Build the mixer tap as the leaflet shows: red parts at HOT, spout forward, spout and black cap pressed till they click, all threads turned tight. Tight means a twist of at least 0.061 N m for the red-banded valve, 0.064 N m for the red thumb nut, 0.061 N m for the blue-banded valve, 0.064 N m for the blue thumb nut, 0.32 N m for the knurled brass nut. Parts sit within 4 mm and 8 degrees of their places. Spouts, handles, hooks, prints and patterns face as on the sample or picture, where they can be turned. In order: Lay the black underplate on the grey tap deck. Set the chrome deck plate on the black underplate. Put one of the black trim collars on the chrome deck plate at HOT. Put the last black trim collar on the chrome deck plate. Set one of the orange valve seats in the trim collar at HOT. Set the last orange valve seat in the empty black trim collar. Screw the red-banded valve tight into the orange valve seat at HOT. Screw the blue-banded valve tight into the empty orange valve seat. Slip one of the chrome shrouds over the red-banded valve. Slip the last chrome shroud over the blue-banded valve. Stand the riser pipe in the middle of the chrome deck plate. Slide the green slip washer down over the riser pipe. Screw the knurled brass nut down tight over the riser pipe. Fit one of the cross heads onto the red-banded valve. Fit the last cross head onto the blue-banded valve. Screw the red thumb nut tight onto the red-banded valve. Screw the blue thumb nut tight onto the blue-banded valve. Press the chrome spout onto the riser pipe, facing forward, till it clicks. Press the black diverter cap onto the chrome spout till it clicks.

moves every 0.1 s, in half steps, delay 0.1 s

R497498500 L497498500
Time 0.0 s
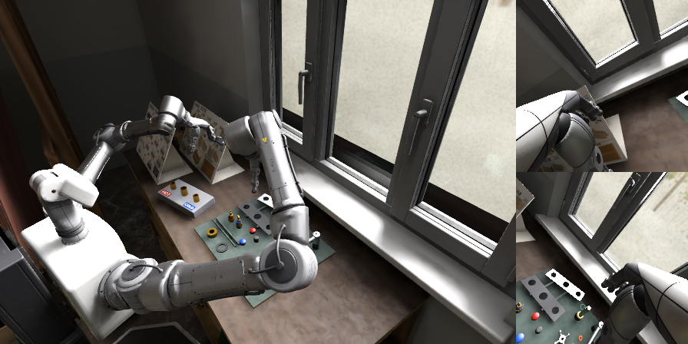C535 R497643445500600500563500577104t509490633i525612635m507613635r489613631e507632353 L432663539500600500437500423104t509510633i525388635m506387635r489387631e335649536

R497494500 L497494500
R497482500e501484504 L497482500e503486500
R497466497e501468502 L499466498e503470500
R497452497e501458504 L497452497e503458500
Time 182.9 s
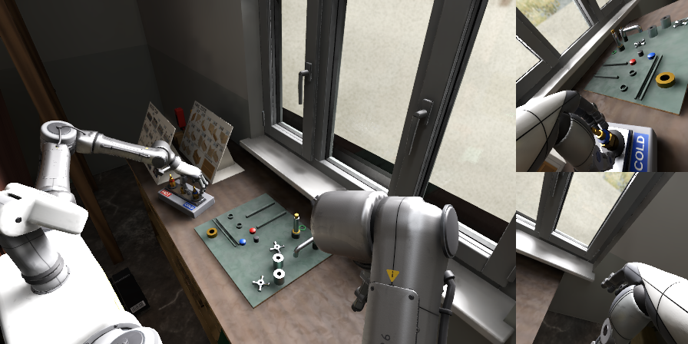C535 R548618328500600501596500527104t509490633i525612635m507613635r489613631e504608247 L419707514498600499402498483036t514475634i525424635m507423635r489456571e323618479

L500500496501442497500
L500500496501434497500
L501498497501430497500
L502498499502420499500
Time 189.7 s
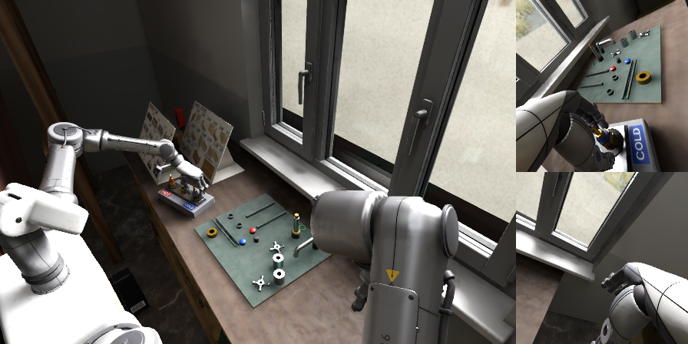C535 R547617328500600501596500527104t509490633i525612635m507613635r489613631e504608247 L419708514498600500400498508036t514476634i526423635m507424635r489457571e326618480

L502496495500440496500
L502496495500446496500
L501496493501444497500
L499498494501436497500
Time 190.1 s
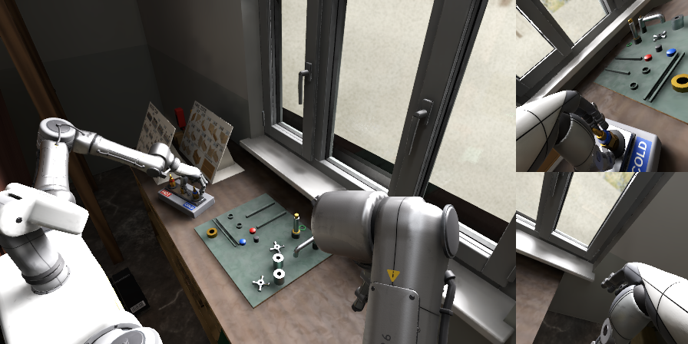C535 R548618328500600501596500527104t509490633i525612635m507613635r489613631e504608247 L419707513498600500406498465036t514475634i526423635m507424635r489457571e322617478

L500498496501432497500
L501498497501424497500
L502498499501410497500
L502498499501398497500
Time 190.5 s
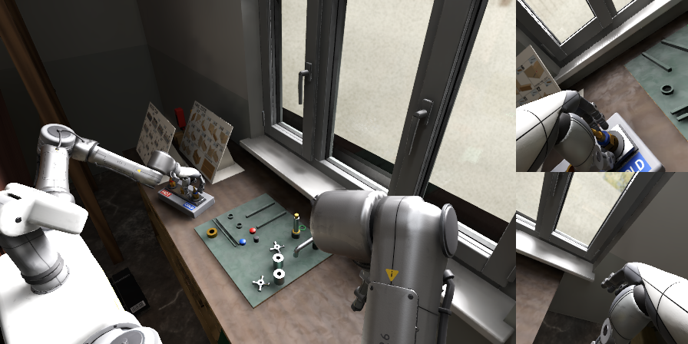C535 R547618328500600501596500527104t509490633i525612635m507613635r489613631e504608247 L420707513500600500442499418036t514475634i526423635m507424635r489457571e323622480

L501498497500394500500
L499500498501392502500e593508530
L499500498501392502500
L500498496499392503500
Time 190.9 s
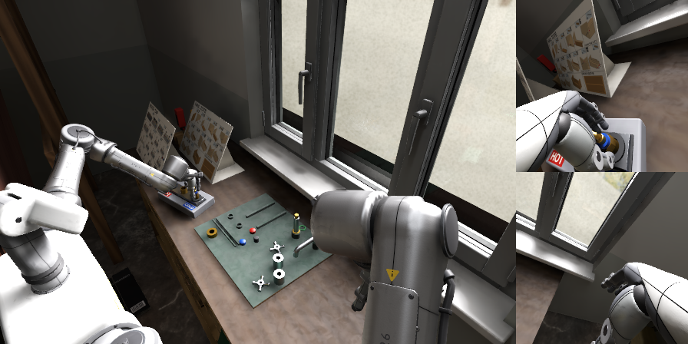C535 R548618328500600501596500527104t509490633i525612635m507613635r489613631e504608247 L420707514502600500519500402036t514475634i526423635m507424635r489457571e340625486

L500498496499392503500e606508514
L500498496499404503500
L500498496499446503500
hold
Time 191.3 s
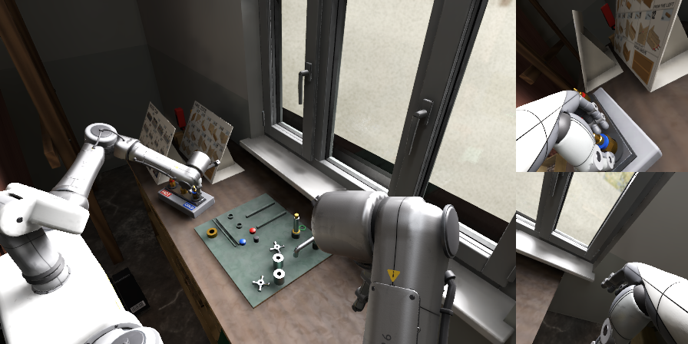C535 R548618328500600501596500527104t509490633i525612635m507613635r489613631e504608246 L420707513501600501574500433036t514475634i526423635m507424635r489457571e355626488

hold
L497500499498500501500
L497500499
Lt500497500i500502500m500502500
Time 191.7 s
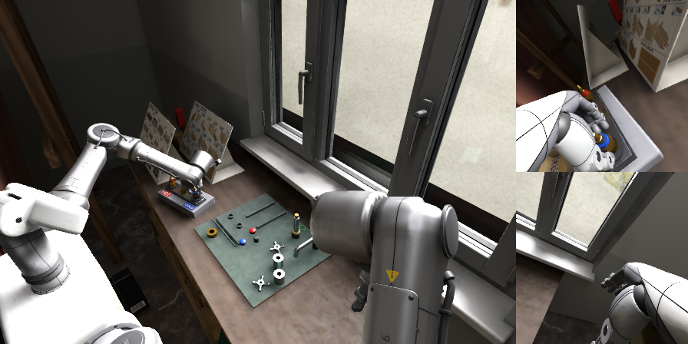C535 R548618328500600501596500527104t509490633i525612635m507613635r489613631e504608246 L420707513500600500575500434036t514475634i526423635m507424635r489457571e356627488

L499498498500502500500t501495500i500505500m500505500
Lt501495500
L498498496500504500500t501496500i500505500m500505500
L497500499500506500500t500499500i500505500m500505500
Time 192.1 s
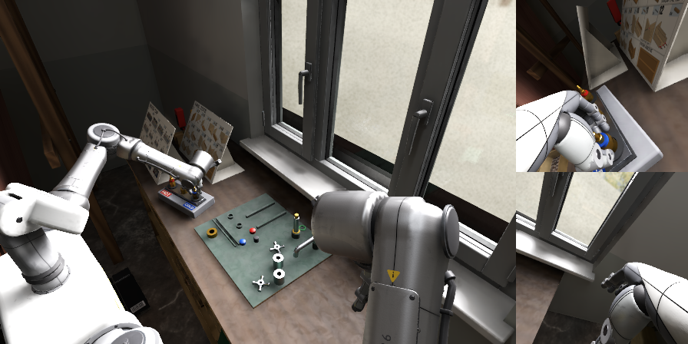C535 R548618328500600501596500527104t509490633i525612635m507613635r489613631e504608246 L420707513500600500574500432026t515471634i526428635m507429635r489457571e356626488

L498500501500506500500t500501500i500505500m500505500
L497498499500510500500i500505500m500505500
L497498499500518500500i500505500m500502500
L497500499500536500500i500505500m500500499
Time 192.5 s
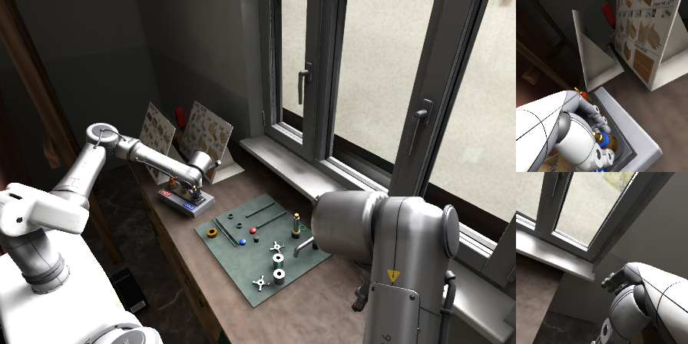C535 R548618328500600501596500527104t509490633i525612635m507613635r489613631e504608246 L420707513500600500567500426022t515472634i526434636m507433636r489457571e354626488

L497500499499568498500t500497499i500501499m500502499e448492495
L497498499499594498500t501493499i499502499m500504499r500500498
L497498499499606498500t501492499i499502499r500500497
L499498498501608497500t500493499i499503499r500500497e406492478
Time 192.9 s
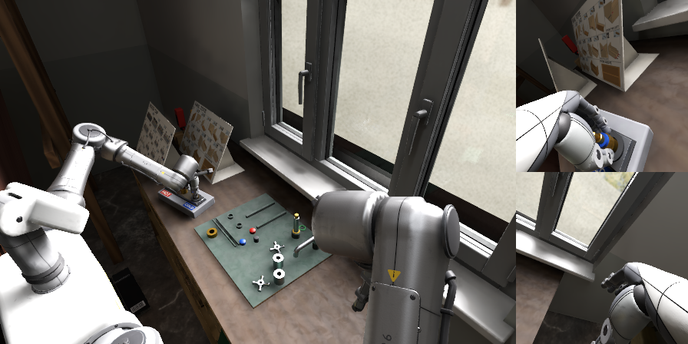C535 R548618328500600501596500527104t509490633i525612635m507613635r489613631e504608246 L420707513499600499511500401019t515470634i525435635m507435635r489457569e339625485

L499500498501610497500t500494499i500504499r500500497
L496498497499610498500t500495499r500500497
L496498497499610498500t500495499r500500497
L496500497498602496500t500495499r500499497e466480481
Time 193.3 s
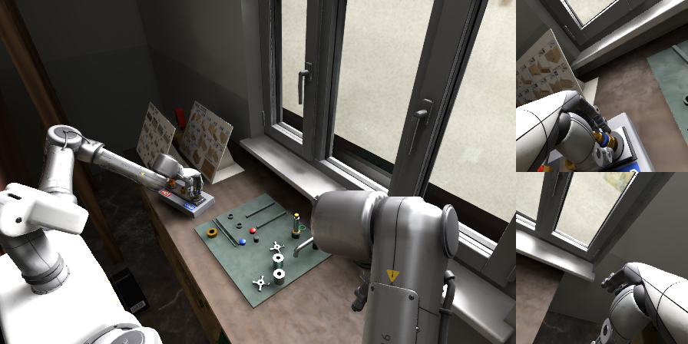C535 R548618328500600501596500527104t509490633i525612635m507613635r489613631e504608247 L420707513498600500427499431019t515469634i526434636m507434636r489457565e322623480

L497498499498580496500
L497498499499560498500t500496499m499504498r500499498e509468496
L497498499499552498500
L496498500499552498500
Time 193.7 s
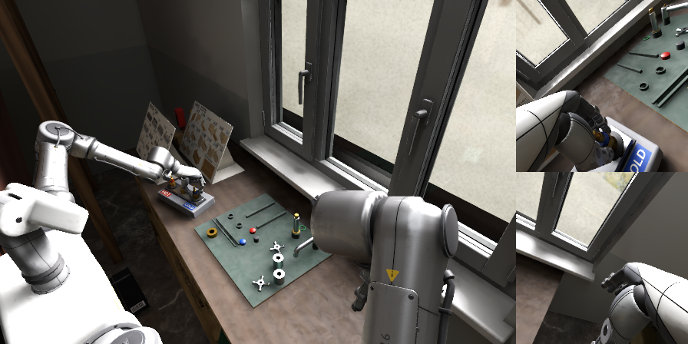C535 R548618328500600501596500527104t509490633i525612635m507613635r489613631e504608247 L420707513500600500404500472018t515469634i526434636m506434635r489455563e322616478

L496498502500552500500e524492508
L497498499501550502500t499496499r500499500e515520513
L496498497498550501500t499497499e509536513
L496498497498554501500t499497499e513546516
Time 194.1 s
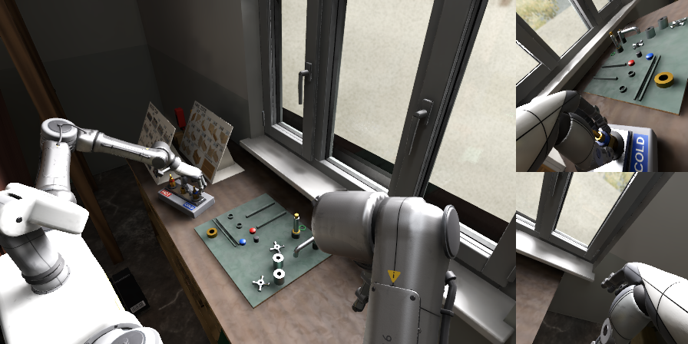C535 R548618328500600501596500527104t509490633i525612635m507613635r489613631e504608246 L420707513500600501400500505018t516468634i527433636m506435635r489455563e325618480

L496500497498574501500t499497499
L496498497498596501500t499497499
L496498497498606501500t499497499i498506498
L497500499498608501500t499497499
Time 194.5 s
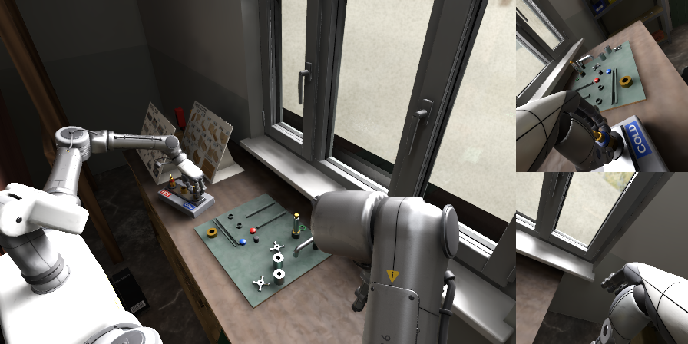C535 R548618328500600501596500527104t509490633i525612635m507613635r489613631e504608246 L420707513500600501424500566018t516468634i526433636m506435635r489455563e335629485

L497498499498608501500t499497499
L497498499499608503500t498497499i499505498e607528513
L496500500501608502500t498497499i499506498e606512507
L496498500501602502500t498496499m501503499
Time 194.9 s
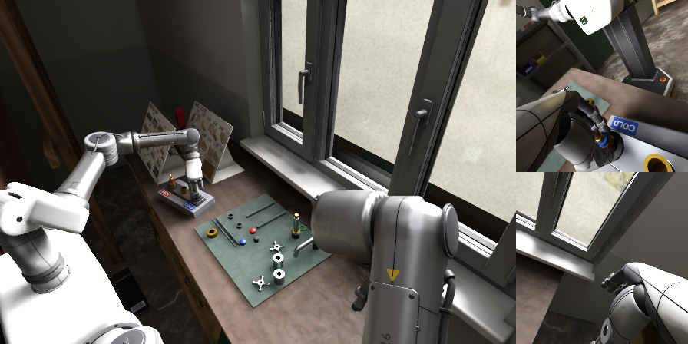C535 R548618328500600501596500527104t509490633i525612635m507613635r489613631e504608246 L420708513501600500496500600018t515469633i526434635m506435635r489455563e356635489

L496498500501566502500t498496499
L496498502501524502500t498496500
Lt498496500i499505499
Lt498496499
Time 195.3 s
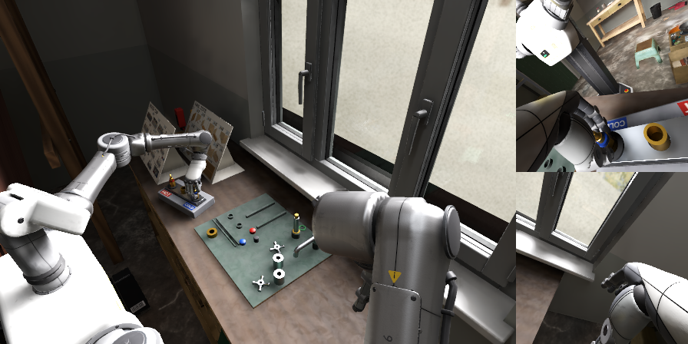C535 R548618328500600501596500527104t509490633i525612635m507613635r489613631e504608246 L420707513501600500527500596018t515469634i526434635m507435635r489455563e362636489

Lt498497499i499504499m500502499
L496498502501502502500t499499500i500502500m500501500
L495498503501504502500t500501500i500500499m500500499
Li500500499m500499500
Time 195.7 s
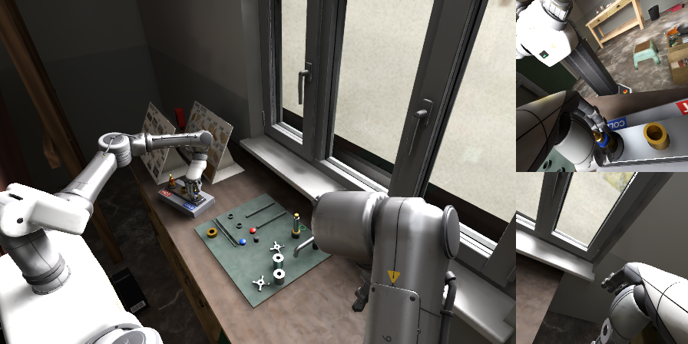C535 R548618328500600501596500527104t509490633i525612635m507613635r489613631e504608246 L420707513500600500529500596020t515470634i526433636m507433635r489455563e363636489

Lt500501500i500499500
L498500501502482499500t500501500i500498500m500500499e495494498
L497500499502460499500t500503500i500497500m500499499
L497498499499430498500t499506500i500492500m500493499r500501502
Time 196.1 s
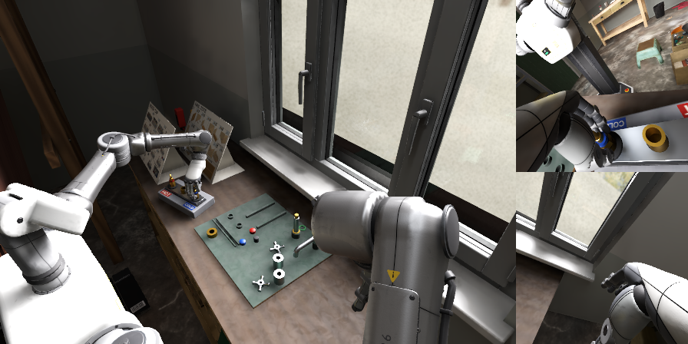C535 R548618328500600501596500527104t509490633i525612635m507613635r489613631e504608247 L419707513499600501515499599024t515471634i526431635m507431635r489455563e360635489

L499498498499406498500i500492500m500491500r500501505e431484496
L497498499499392498500t500502500m500493500r500501506
L497498499499390498500m500498501r500501505
L499498498499390498500r500501503e404468478
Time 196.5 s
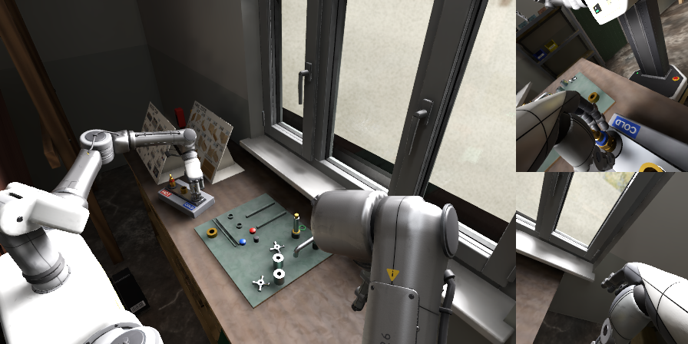C535 R548618328500600501596500527104t509490633i525612635m507613635r489613631e504608246 L419708513499600500444499583036t514476634i526424635m507423635r489456569e343631487

L499496498501392497500m500501500r500501502
L499496498501396497500
L499498498501404497500r500500501e442456473
L499498498501416497500
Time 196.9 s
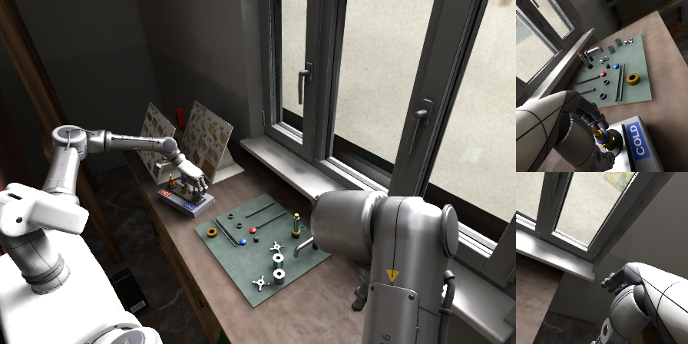C535 R547617328500600501596500527104t509490633i525612635m507613635r489613631e504608246 L419708514498600500401498513035t514475634i526423635m507424635r489457571e327622482

L500496496500432496500e478462482
L500496496500442496500
L500496496501444497500
L501498493501442497500
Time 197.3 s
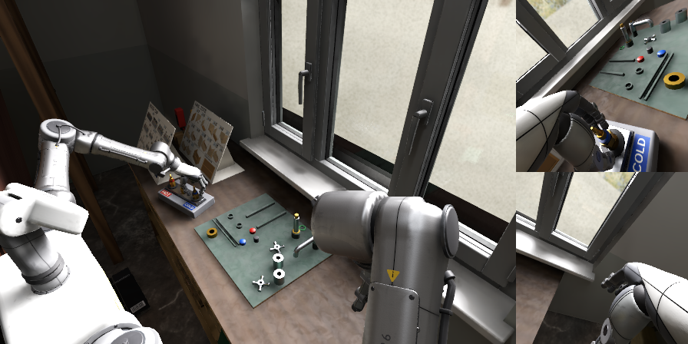C535 R548618328500600501596500527104t509490633i525612635m507613635r489613631e504608247 L419707514498600500404498474035t514475634i526423635m507424635r489457571e322617479

L501500493501438497500
L501498497501432497500
L502498499501422497500e512518510
L502498499501408497500
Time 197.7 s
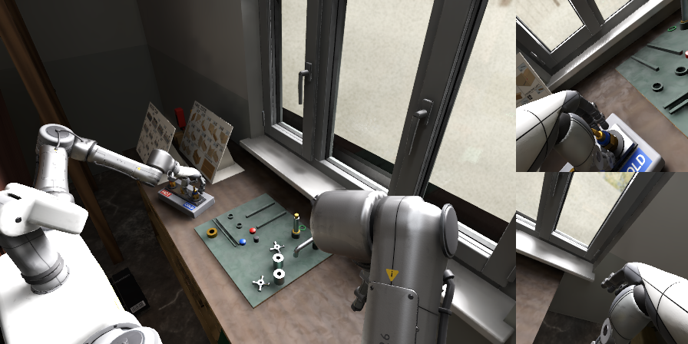C535 R547617328500600501596500527104t509490633i525612635m507613635r489613631e504608247 L420708513499600499430499429035t514475634i526423635m507424635r489457571e321622479

L499498498502398499500
L499498498500394500500e579508528
L501500497501392502500
L501498497501392502500
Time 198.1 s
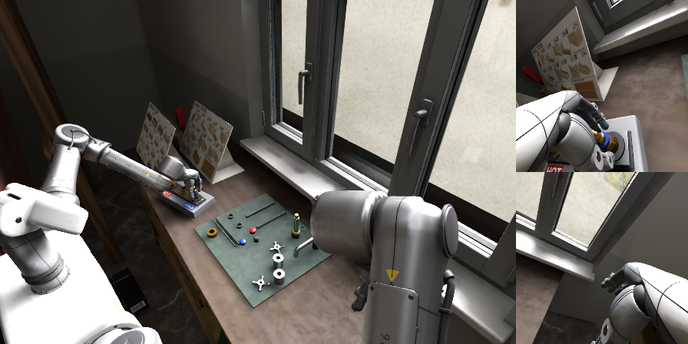C535 R548618328500600501596500527104t509490633i525612635m507613635r489613631e504608247 L420707513501600500502500400035t514475634i526423635m507424635r489457571e336624485

L498500496499394503500e606506519
L498500496499392503500
L500498496499412503500
L500498496497456504500
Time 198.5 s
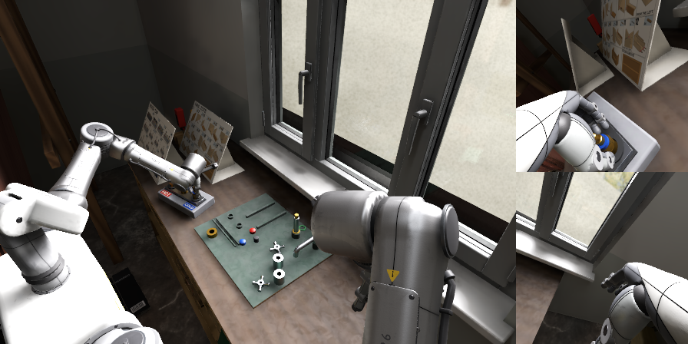C535 R548618328500600501596500527104t509490633i525612635m507613635r489613631e504608247 L420707513501600501572500431035t514475634i526423635m507424635r489457571e354626487

L496498497499488503500
L496498497
hold
Lt500497500i500503500m500503500
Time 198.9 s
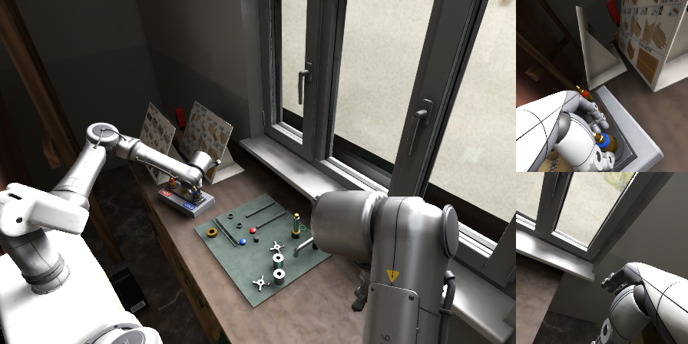C535 R547618328500600501596500527104t509490633i525612635m507613635r489613631e504608246 L420707513500600501573500432035t514475634i526423635m507424635r489457571e355626488

L499500498498502501500t501495500i500505500m500505500
L499498498498504501500
L497498499500504500500t501496500i500505500m500505500
L497498499502506499500t501496500i500505500m500505500
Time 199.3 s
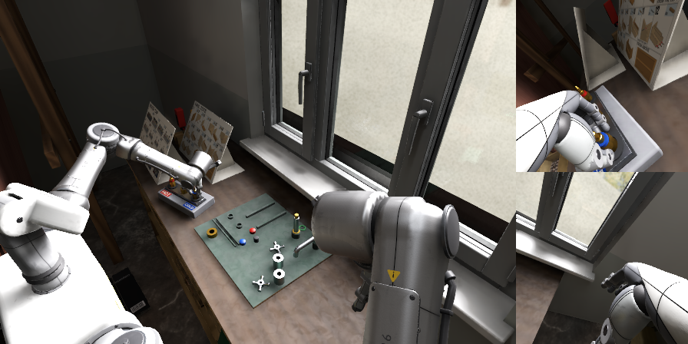C535 R548618328500600501596500527104t509490633i525612635m507613635r489613631e504608246 L420707513500600500571500430025t515471634i526430635m507430635r489457571e355626488

L497500499500508500500t500501500i500505500m500505500
L497500499500512500500i500505500m500505500
L497500499500520500500i500505500m500505500
L497500499499538498500i500505500m500499500e474492497
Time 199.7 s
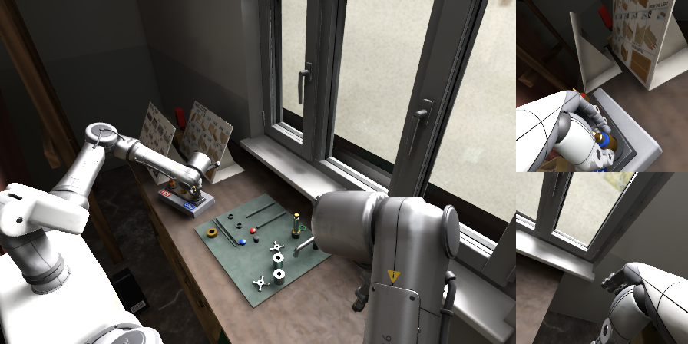C535 R548618328500600501596500527104t509490633i525612635m507613635r489613631e504608246 L420707513500600500562500421021t515472634i526435636m507435636r489457571e353626487

L498500501499568498500t500496499i499501499m500501499
L499498498500590500500t501492499i499502499m500503499r500499498
L496498497500598500500t501492499r500500497
L497498499499600498500t500493499i499504499r500500497e411492479
